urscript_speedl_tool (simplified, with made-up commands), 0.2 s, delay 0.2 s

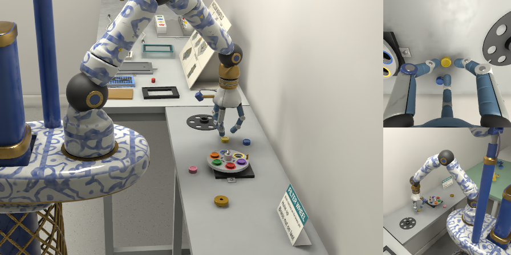R 138 772 1570, 0 100 0, 39 0 92, 34, tips 0 -25 146, 22 13 147, -22 13 146. Base. Camera 817, 2 44 90, 100 -4 0

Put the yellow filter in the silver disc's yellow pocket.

speedl(in_tool([-0.010, -0.005, 0.054, 0.00, 0.00, 0.00]), a=5)
rq_move(193)
set_thumb([0.000, 0.000, 0.000])
set_index([0.000, 0.000, 0.000])
set_middle([0.000, 0.000, 0.000])
set_base([0.000, 0.000, 0.00])
